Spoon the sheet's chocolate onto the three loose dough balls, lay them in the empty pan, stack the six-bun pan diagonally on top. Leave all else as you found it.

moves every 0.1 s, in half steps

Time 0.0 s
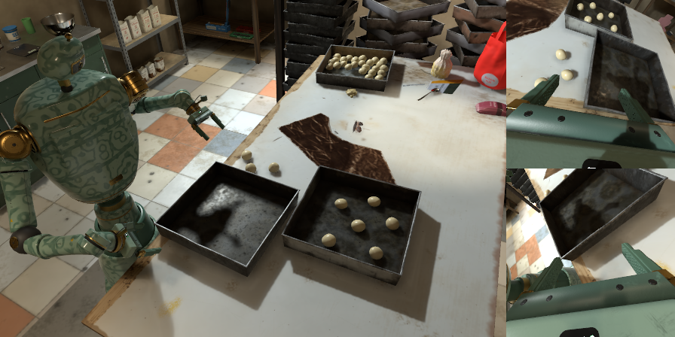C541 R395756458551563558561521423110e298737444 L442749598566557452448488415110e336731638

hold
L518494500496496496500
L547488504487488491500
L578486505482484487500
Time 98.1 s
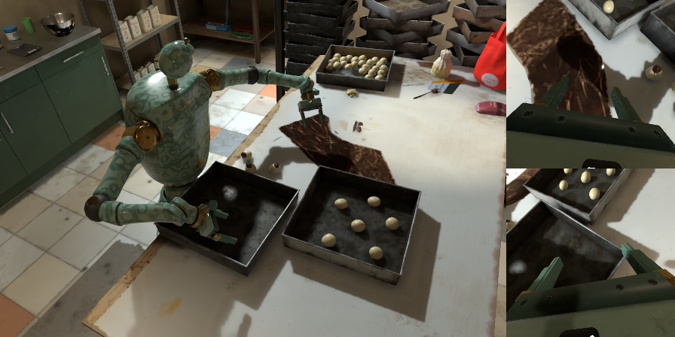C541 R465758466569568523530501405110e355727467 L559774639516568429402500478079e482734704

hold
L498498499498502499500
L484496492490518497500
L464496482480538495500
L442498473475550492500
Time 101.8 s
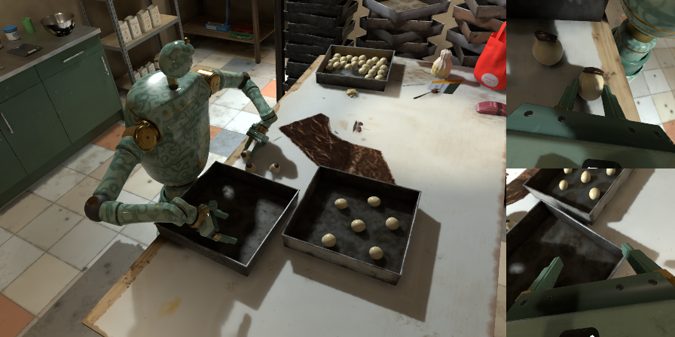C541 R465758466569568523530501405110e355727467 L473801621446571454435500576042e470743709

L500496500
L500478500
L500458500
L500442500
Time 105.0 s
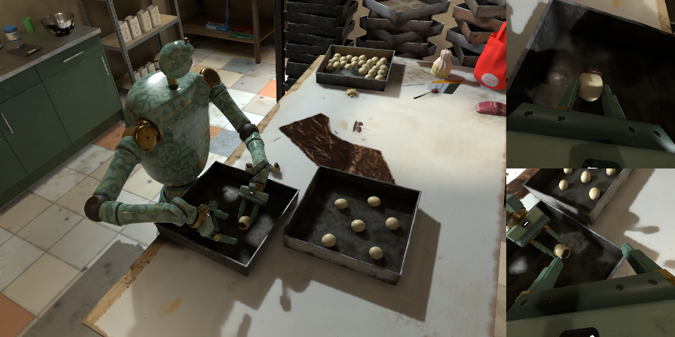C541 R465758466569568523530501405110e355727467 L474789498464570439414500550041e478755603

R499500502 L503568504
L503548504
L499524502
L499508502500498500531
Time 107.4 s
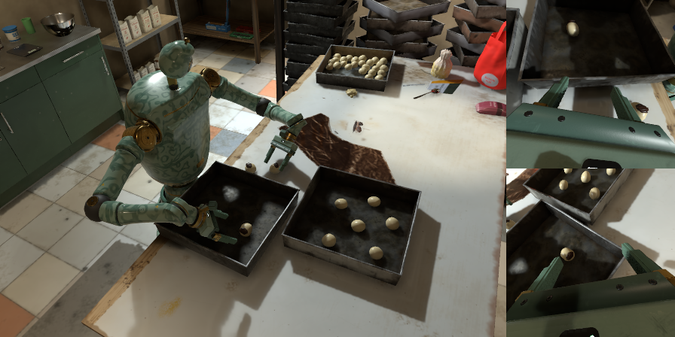C541 R465758467569568523530501405110e355727467 L505774568448565445430504571078e497754659

L529528624508508497500e490484582
L523536619508508497500e484486577
L513548594508506497500e483496556
L503556564508506497500
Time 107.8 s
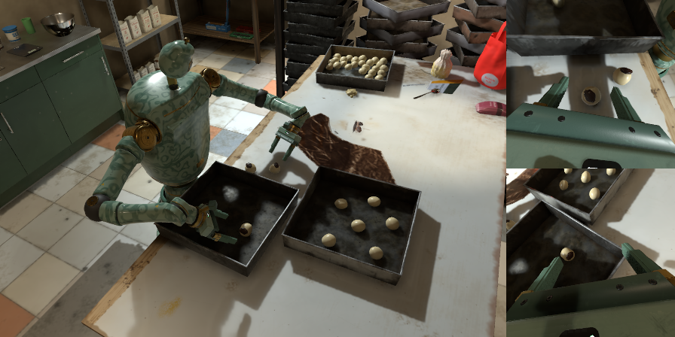C541 R465758467569568523530501405110e355727467 L510782591447569451434502575078e494751674

L499538533
L498514513
L499502502502500501500
hold
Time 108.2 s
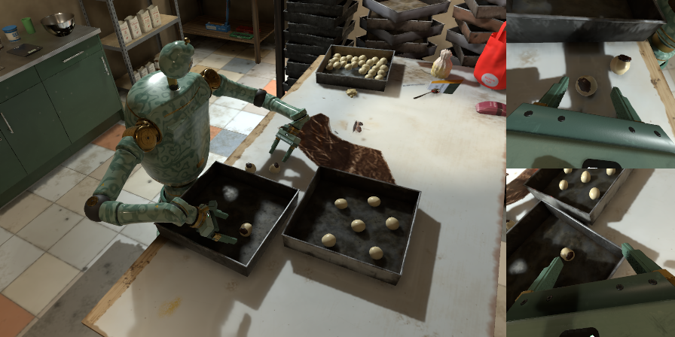C541 R465758467569568523530501405110e355727467 L510787595446571454435500576078e493752676

L500498500
L500502500
L497522496
L494542490
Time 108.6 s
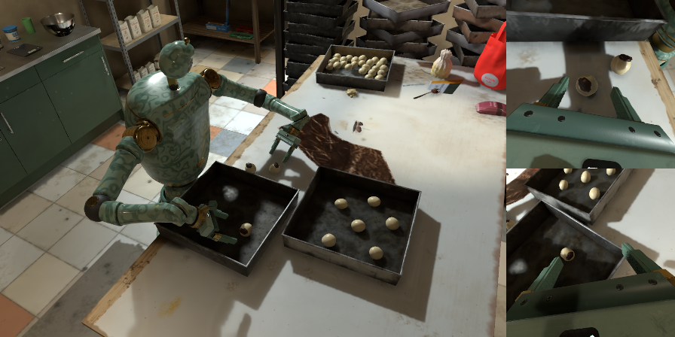C541 R465758467569568523530501405110e355727467 L510789595446571454435500576078e492753676

L493550487
L495548488
L492540489
L490530493
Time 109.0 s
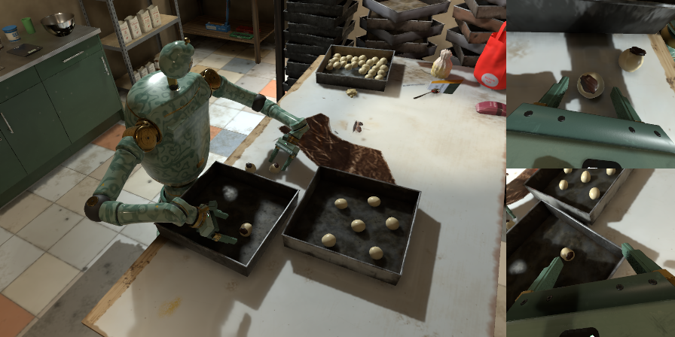C541 R465758467569568523530501405110e355727467 L509799592446571454435500576078e490758672

L493516496
hold
hold
L500498500500500500465
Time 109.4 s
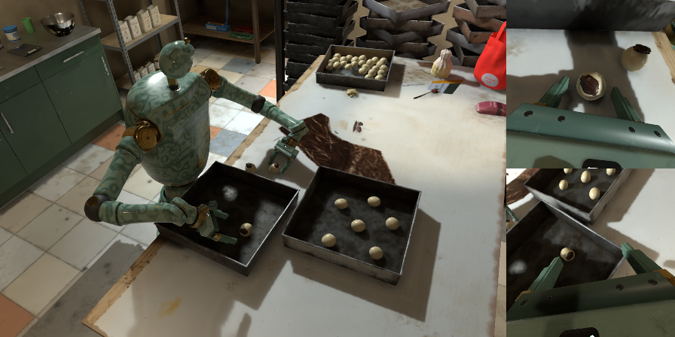C541 R465758467569568523530501405110e355727467 L508801592446571454435500576078e490759672

hold
hold
L499498502500500500497
hold
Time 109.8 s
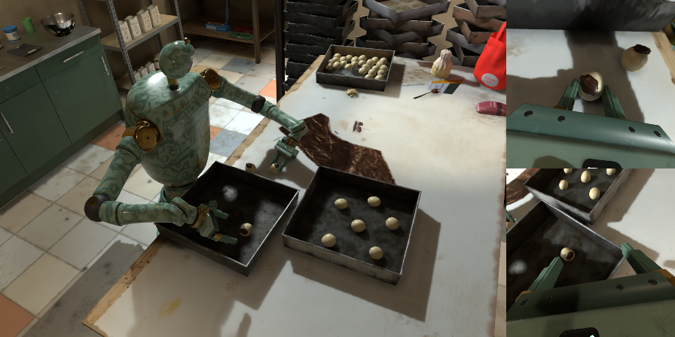C541 R465758467569568523530501405110e355727467 L508801592446571454435500576042e490758672

hold
L498496499
L498478499
L500458500e505488507
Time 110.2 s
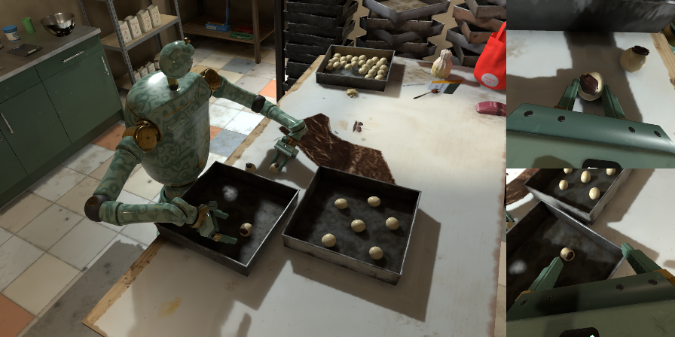C541 R465758466569568523530501405110e355727467 L508799592446571454435500576042e490758672

L500442500e509482509
L500440500
L500462500
L500486500
